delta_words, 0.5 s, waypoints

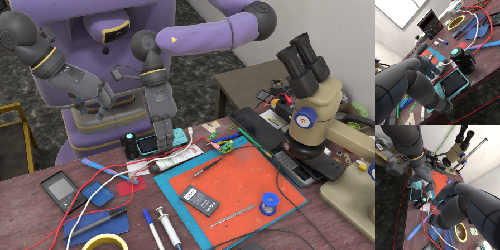R -192 500 557, 0 100 1, 98 0 -18, 22, tips 16 21 106, 26 59 107, 7 59 107. L -64 616 604, 3 100 -6, -38 7 92, 64, tips 17 0 106, 26 -80 107, 7 -80 107. Camera 1413, 0 70 72, 100 0 0

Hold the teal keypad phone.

R tipaway 0 close 1t500500500i500500500m500500500 L right 5 down 26 away 1 tipaway 0 close 1t500500500i500499500m500500500
